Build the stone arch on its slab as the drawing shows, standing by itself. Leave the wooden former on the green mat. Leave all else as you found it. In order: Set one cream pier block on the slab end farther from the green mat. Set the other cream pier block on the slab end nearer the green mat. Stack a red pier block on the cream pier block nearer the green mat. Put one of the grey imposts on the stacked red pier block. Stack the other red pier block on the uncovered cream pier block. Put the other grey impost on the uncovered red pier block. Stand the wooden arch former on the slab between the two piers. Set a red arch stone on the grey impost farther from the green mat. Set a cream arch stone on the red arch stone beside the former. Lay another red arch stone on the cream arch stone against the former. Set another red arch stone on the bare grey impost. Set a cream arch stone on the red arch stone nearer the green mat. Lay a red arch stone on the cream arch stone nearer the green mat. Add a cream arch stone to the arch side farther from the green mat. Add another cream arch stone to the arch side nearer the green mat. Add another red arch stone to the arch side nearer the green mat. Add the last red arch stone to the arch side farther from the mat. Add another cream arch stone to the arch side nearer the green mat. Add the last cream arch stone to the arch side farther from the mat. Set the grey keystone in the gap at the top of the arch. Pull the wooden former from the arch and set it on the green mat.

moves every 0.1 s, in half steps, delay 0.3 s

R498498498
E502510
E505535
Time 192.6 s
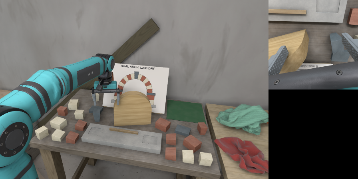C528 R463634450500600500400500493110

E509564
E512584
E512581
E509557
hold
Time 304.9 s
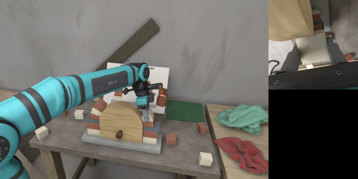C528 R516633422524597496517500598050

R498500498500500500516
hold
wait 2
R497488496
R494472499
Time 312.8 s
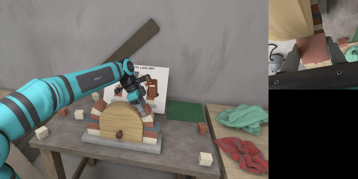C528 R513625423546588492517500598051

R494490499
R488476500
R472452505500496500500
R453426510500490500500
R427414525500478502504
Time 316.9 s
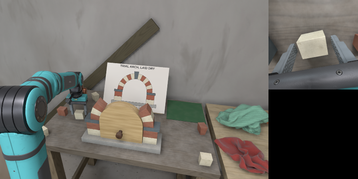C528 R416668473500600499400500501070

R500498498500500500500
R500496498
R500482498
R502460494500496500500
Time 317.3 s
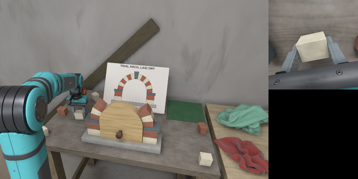C528 R416669473500600500400500501050

R508424486496484500500
R518392472492468500500
R528372458488454498500
R539362448484446497500
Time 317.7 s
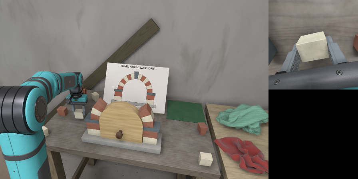C528 R417664472500600500400500499050

R548362439480444496500
R556366434479444494500
R562370428476446489500
R568374425475446486500
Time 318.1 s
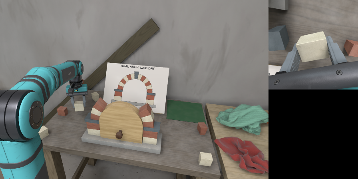C528 R422644465502600493404500472050

R575378423474446484500
R581382419472442480500
R588392417472438474500
R594404416471434469500
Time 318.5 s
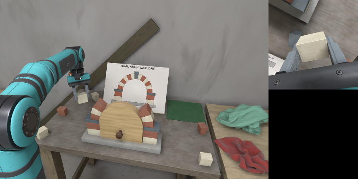C528 R432624454512598482417500445050

R596432420472430463500
R598460429473430457500
R589496442475432456500
R579522456480438458500
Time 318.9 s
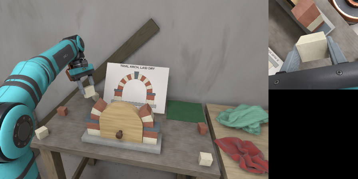C528 R447609441533591476441501419050

R559534470487452468500
R540534481494468477500
R522524491
hold
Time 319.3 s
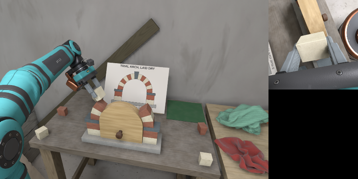C528 R460610433560578483472500404050

hold
hold
hold
R503506497
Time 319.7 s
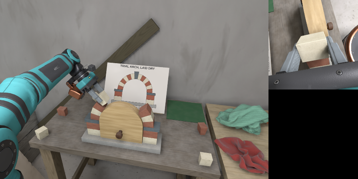C528 R462614432565575486479500402050

R507514496
R509520496498500498500
R509518496
R505514497
R502508498
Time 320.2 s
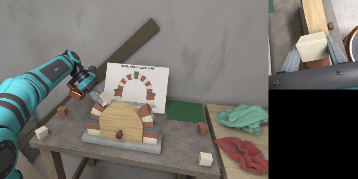C528 R463616432565575486479500402050

hold
R498500498
hold
hold
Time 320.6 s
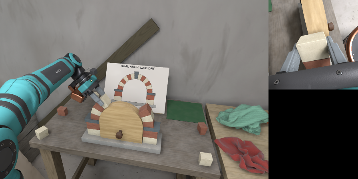C528 R464618432565574485479499402050

R500500498500500500516
hold
hold
R500498498
R494490499
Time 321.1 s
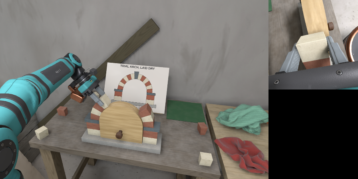C528 R464618432565574485479499402066

R484478501
R464458512502494502500
R440438525503484503500
R421432551502470508496
R412440582501456514500
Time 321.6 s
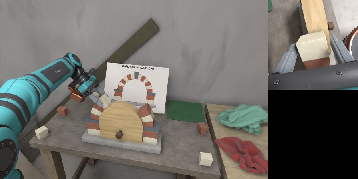C528 R463617433565574486479499402066

R413462610501450518500
R420486629500450520500
R429510639498456522500
R439528643499462522500
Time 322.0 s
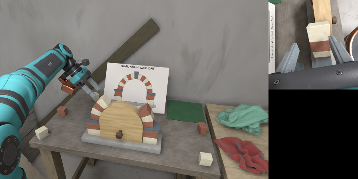C528 R451607441563578497496499400062

R448540643498468520500
R455550642497472520500
R459556641496474520500
R464564639495476519500
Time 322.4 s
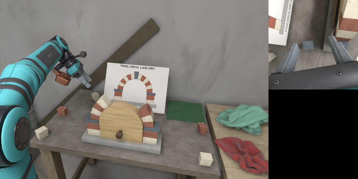C528 R439608463553584510519499402062

R468570637496478520500
R471576632496478520500
R474582629494476517500
R479588625493474517500
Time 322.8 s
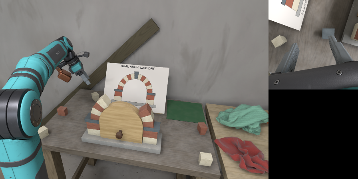C528 R433617486542590514533499406062

R484598617493472517500
R489606610492470516500
R495610597494470515500
R501612579495472513500
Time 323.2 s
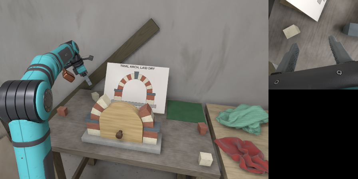C528 R428630507532594515545499411062

R504598557496480510500
R507576536498486506500
R506550519
hold
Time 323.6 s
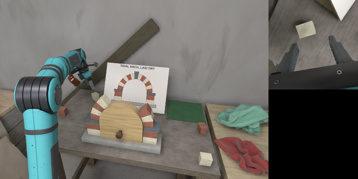C528 R427648522521597515558500419062

hold
hold
hold
R504516501
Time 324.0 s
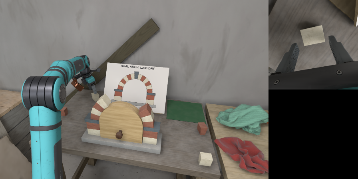C528 R428657526519597515562500422062

R508532503
R511548506
R511550509
R511544506
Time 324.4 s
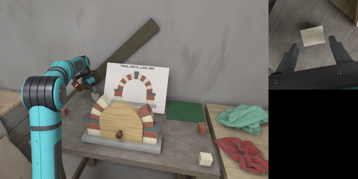C528 R428658526519597515562500422062

R509536505
R506526502
R502516501500500500479
hold
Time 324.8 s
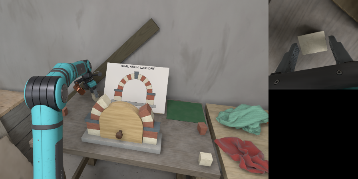C528 R430666527519597515562500422062

hold
hold
R500498500
R501484498
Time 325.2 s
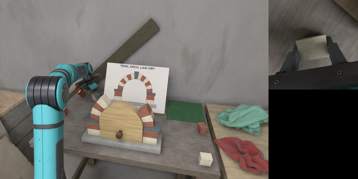C528 R431669528519597515562500421050

R502464497
R508428486499504502500
R518398471499508502500
R531382451496512505500
R545378434496516505500
R557386420495520506500
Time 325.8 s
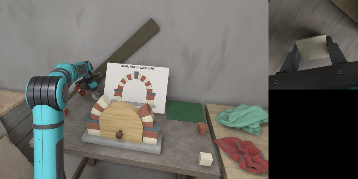C528 R431663527519597515561500421050

R564394413494522508500
R566402407494522508500
R572408403495520508500
R573414399495520509500
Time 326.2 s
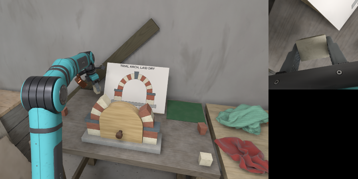C528 R438645517517598511554500416050

R577418396494518511500
R578424396495518511500
R579426394495516511500
R581430394493514510500
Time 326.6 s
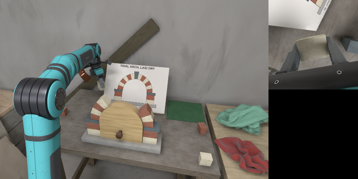C528 R450630502513599507544501410050

R582432393493512510500
R585434394494510510500
R586438394496508511500
R589442392495506513500
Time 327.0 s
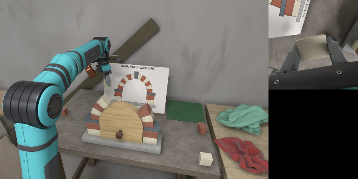C528 R463619485507600503536501407050

R587446391495506513500
R590448392493506514500
R590452391493506515500
R591458389492506516500
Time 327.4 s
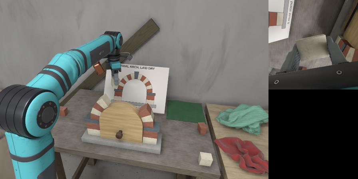C528 R476610468500600501532501405050

R590466388494510519500
R590476386493516523500
R586486386491524529500
R578506389492538535500
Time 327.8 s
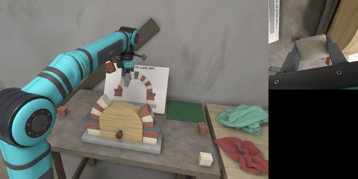C528 R491603451491600498529501404050

R566528396494550542500
R544552415496558542500
R525564436498556538500
R507562462499542526500
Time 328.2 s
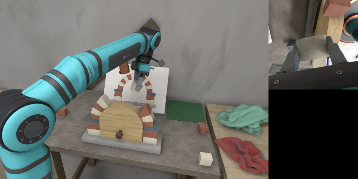C528 R504601434474597497515501401050

R497550480501526516500
hold
R495512495
R497502496
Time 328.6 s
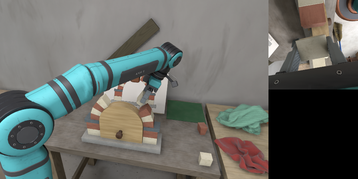C528 R509611424456589506486500401050

hold
hold
hold
R494504499
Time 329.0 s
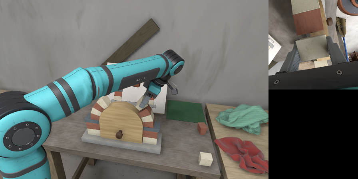C528 R508614424454589508483500401050

R490512500500500498500
R488516500
R490516500
R494510499
R498506498
